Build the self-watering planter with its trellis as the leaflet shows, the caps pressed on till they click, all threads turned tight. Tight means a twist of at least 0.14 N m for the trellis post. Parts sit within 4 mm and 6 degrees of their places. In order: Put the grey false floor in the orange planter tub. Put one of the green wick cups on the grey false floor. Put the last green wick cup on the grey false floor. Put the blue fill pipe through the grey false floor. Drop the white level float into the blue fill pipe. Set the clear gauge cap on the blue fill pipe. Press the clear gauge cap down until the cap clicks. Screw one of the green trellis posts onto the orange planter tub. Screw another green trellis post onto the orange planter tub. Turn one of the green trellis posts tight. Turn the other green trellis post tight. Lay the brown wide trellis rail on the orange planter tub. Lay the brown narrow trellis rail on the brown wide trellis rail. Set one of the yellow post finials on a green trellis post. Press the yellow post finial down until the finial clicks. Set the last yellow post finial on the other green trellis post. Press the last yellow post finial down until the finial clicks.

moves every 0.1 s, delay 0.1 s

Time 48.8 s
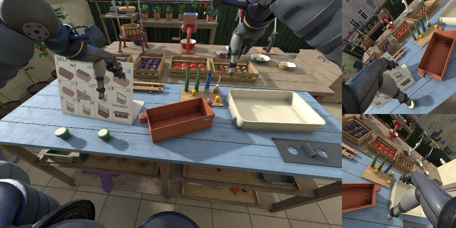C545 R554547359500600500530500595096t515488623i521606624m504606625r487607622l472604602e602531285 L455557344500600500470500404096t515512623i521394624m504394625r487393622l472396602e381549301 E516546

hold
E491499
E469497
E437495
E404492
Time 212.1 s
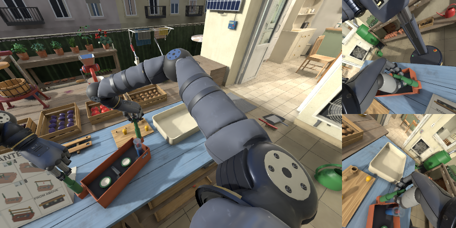C540 R458608372500600500589500545009t515534624i524558625m505558625r491540561l479540555e509533349 L408608305500600500405500532008t515463624i524438625m506442625r491460561l479460555e387554239 E454540

R500499499500502500500 L500500500500502500500m500510496r500499497l500499498
R500499499500514500500r500501497l500501498 L500500500500513500500t502477490i498514495l500499498
R499500500500527501500 L500500500500526500500m500510495r500499498l500499498e514497521
R499500501500532501500 L500500501500532500500t501476490i498515495r500499499
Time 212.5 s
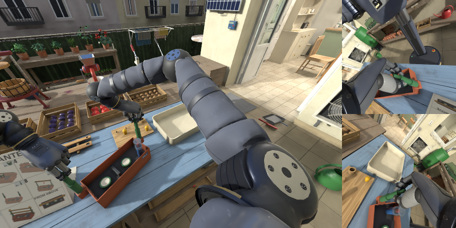C540 R458608371501600500593499537009t515534624i524558625m506558625r490540558l479540553e507534349 L408608305500600500408500540008t516463624i524438626m506443625r490459558l479460553e389555241 E454540

R500500501500530500500t505520492m500489494r499501499l500501499 L500500500500531500500t500474488i497517494m500509495r499499499l500499499
R500499500500519500500 L500500500500519500500t498473487i497518493
Rt509523491i498491496m499487494r500501499l500501499 L500500500500507501500t496473488r500499499
R500499499500501500500t510525490i497490496m498485493r500501499 Lt495474488
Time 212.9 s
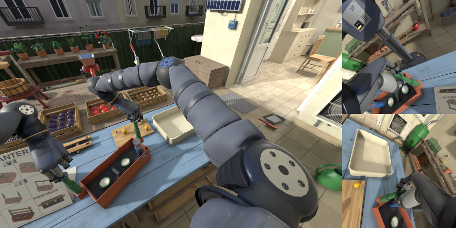C540 R458608371500600500600500497008t510534623i524555625m507559625r490541557l478541552e503539347 L408608305501600500431501573006t521462624i524437626m506445624r490458556l478458551e395554249 E454540

Rt511528488i497488495m498484492r500502499
R500499500
Rt512527489 L500499499t494474488m499507497
Rt506514496i498494498m501493497 Lt496486495i498510497m500503498
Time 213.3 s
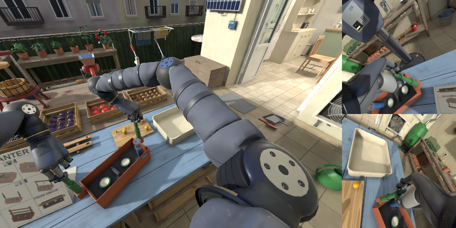C540 R458608372500600500600500496007t510534623i524556625m504558625r490543556l478542551e503539348 L408608305500600500432500574006t521463624i525437626m506445624r490457556l478458551e395553249 E454540

Rt500499500i499500500m501500500r500499500 Lt501500500i500500501m501500500
Rt500498500i500501500m501502500 Lt500501500i500498500m501498500
Rt500498500i500503500m500503500 Lt500502500i500498500m500497500
Rt501497500i500504500m500504500 Lt499503499i500497499m500496499
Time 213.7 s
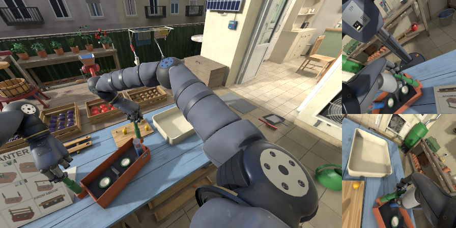C540 R458608372500600500600500496011t509532623i524557625m504559625r490543556l478542551e503539348 L408608305500600500432500574009t522464624i525435627m507444624r490457556l478458551e395553249 E454540

Rt502493500i500510500m500508500r500499502l500499501 Lt497509500i500493499m500490500r500501502l500501501
Rt504492501i500511500m501509500r500497503l501497503 Lt496511500i499493499m500486501r500503503l501503503
Rt504495501i500508500m501506500r500499506l500499504 Lt495508501i499498500r500502506l501502505
Rr500499504l500499503 L500500500m500496501r500501504l500501503
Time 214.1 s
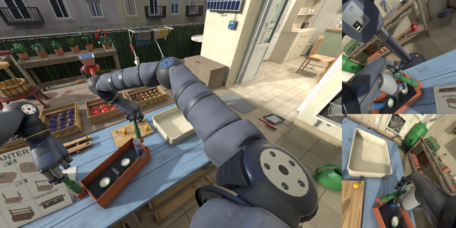C540 R458608372500600500600500496026t512526624i524566625m505567625r490541558l478540552e504539348 L408607305500600500432500574026t519472624i524429625m506434624r490459558l478460552e395553249 E454540

Rm501501500r500500503 Lr500500503l500500502
R500496500500494500500t501500500m501500500r500500502l500500503 L500496500500494500500t499500500r500500502l500500502
R500487500500483500500r500500502 L500487500500483500500r500500502
R500479499500475500500r500500502l500500503e510478499 L500480499500474500500r500500502l501500502e486489483
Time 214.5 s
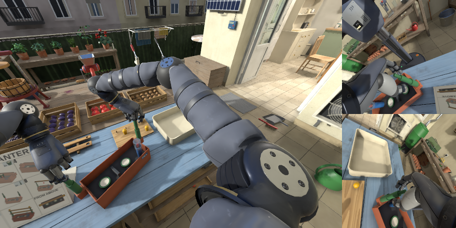C540 R458607372500600500600500500031t514524624i524570625m506570625r490540562l478539556e504538348 L408607305500600500430500571031t516476625i524430626m506430625r490460562l478461556e395553248 E454540

R500476498500470500500r500500502l501500502 L500476498501470500500r500500502e484486479
R501477499500471500500r500500502 L500477499501471499500r500500502l500500502e484489477
R501480500500475500500l501500501 L500480500500475499500
R500487501500483500500r500500501 L500487500500483500500l500500501
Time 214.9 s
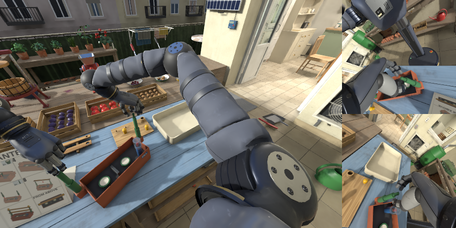C540 R458597372500600500591500541031t515524624i524570625m506570625r490540565l479540559e510528348 L408597305500600500407500536031t516476625i524430626m506430625r490460565l479461558e388548240 E454540

L501496500500493500500
hold
R499500500500500500500
hold
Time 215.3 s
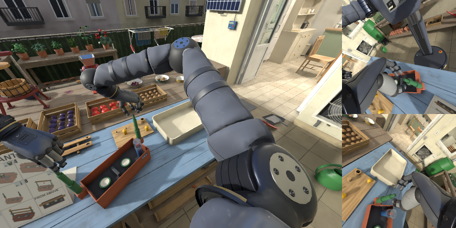C540 R458595372500600500584500554031t515524624i524570625m506570625r490540566l479540560e512526348 L408594305500600500402500521031t516476625i524430626m506430625r490460566l479461559e386548236 E454540

R501495499 L500497499500500500500
R501487500 L500492500
R500481500 L500490500
R500478500 L500491500
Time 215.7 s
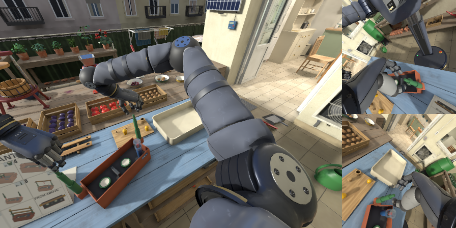C540 R458592372500600500584500554031t515524624i524570625m506570625r490540566l479540560e513525348 L408593305500600500402500521031t516476625i524430626m506430625r490460566l479461559e386547236 E454540

R500480500 L500493499
R500485500 L500495499
R500491500 L500497500
R500494500
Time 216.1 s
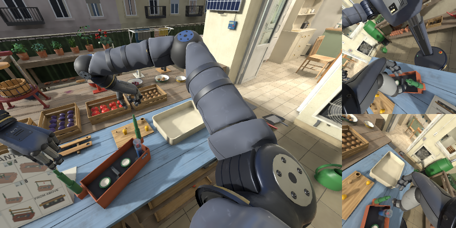C540 R458584372500600500584500554031t515524624i524570625m506570625r490540566l479540560e514522347 L408590305500600500402500521031t516476625i524430626m506430625r490460566l479461559e386546237 E454540

R500496500
hold
R500500499
hold
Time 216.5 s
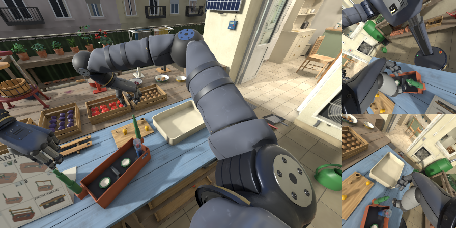C540 R458582372500600500584500554031t515524624i524570625m506570625r490540566l479540560e514521346 L408590305500600500402500521031t516476625i524430626m506430625r490460566l479461559e386546237 E454540

hold
B500500502
B500500508
B500500518
B500500527
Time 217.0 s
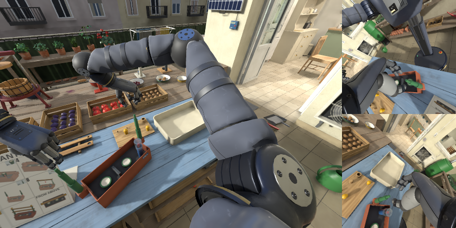C540 R458582372500600500584500554031t515524624i524570625m506570625r490540566l479540560e515521346 L408590305500600500402500522031t516476625i524430626m506430625r490460566l479461559e386546237 E454540

R498499498 L498500498 B500500536
B500500544
B500500551
R499500499 L500500499 B500500557
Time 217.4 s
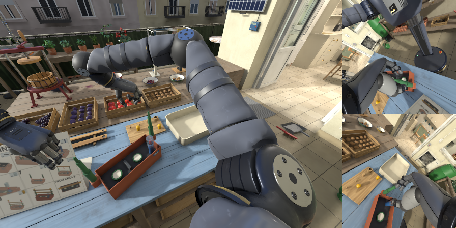C540 R458582371500600500584500554031t515524624i524570625m506570625r490540566l479540560e516521346 L408590305500600500402500521031t516476625i524430626m506430625r490460566l479461559e387546239 E454540

B500500563
B500500568
R499499499 L499500498 B500500573
B500500576
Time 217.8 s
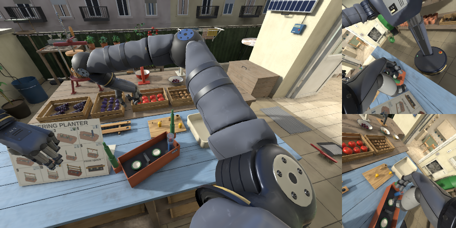C540 R457582371500600500584500554031t515524624i524570625m506570625r490540566l479540560e517521346 L408590305500600500402500521031t516476625i524430626m506430625r490460566l479461559e387546240 E454540

L500499499500499500500 B500500578
B500500580
B500500580
B500500579
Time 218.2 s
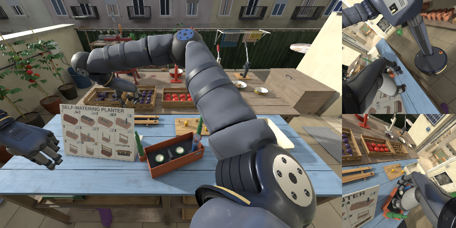C540 R457582371500600500584500554031t515524624i524570625m506570625r490540566l479540560e517521346 L408590305500600500402500521031t516476625i524430626m506430625r490460566l479461559e387546240 E454540

B500500577
B500500574
B500500570
B500500565
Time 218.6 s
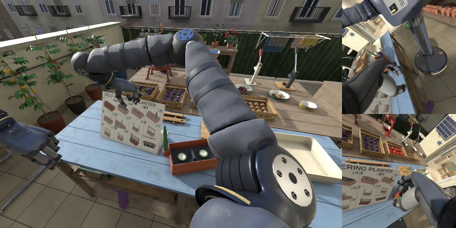C540 R457582371500600500584500554031t515524624i524570625m506570625r490540566l479540560e517521346 L408590305500600500402500521031t516476625i524430626m506430625r490460566l479461559e387546239 E454540

B500500560
B500500553
B500500546
R502500501 L501500501 B500500537
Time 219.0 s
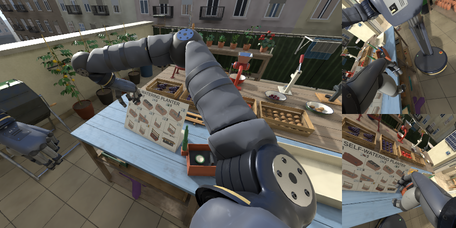C540 R457582371500600500584500554031t515524624i524570625m506570625r490540566l479540560e516521346 L408590305500600500402500521031t516476625i524430626m506430625r490460566l479461559e386546238 E454540

B500500529
L502500501500501500500 B500500521
B500500512
R502500500 L501500501
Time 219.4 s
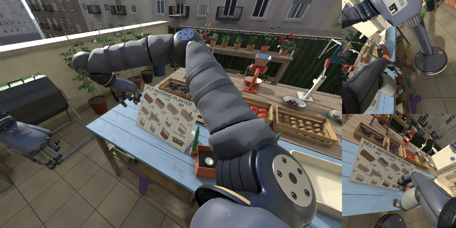C540 R457582372500600500584500554031t515524624i524570625m506570625r490540566l479540560e514521346 L408590305500600500402500521031t516476625i524430626m506430625r490460566l479461559e386546237 E454540

hold
hold
hold
hold
